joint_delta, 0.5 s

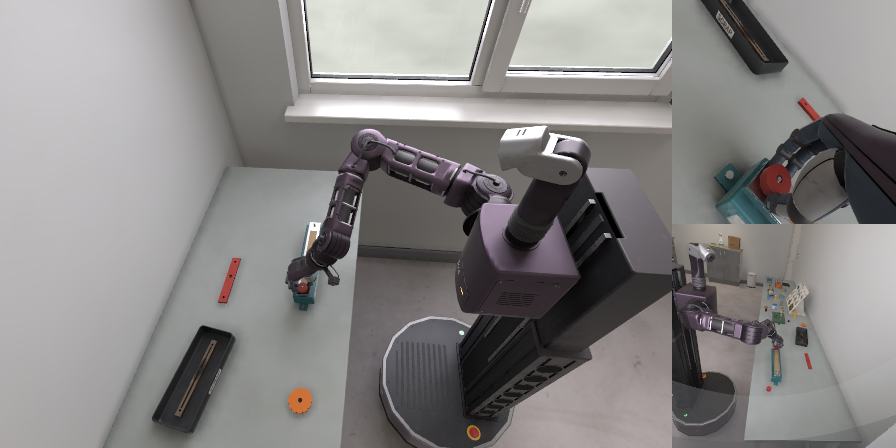R joints 98 28 -114 110 50 -61 88, 516 -24 69, 0 0 -100, 99 17 0, 18, tips 8 23 104, 21 55 105, 4 54 105, -8 33 49, -18 33 44. Torso joints 602. Base. Camera 341 433 942, 10 -61 -78, -99 -10 -4

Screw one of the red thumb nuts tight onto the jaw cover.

R504482499500501459557485t514527489i497489496m500487494r500501499l500501499 T499 B500500500
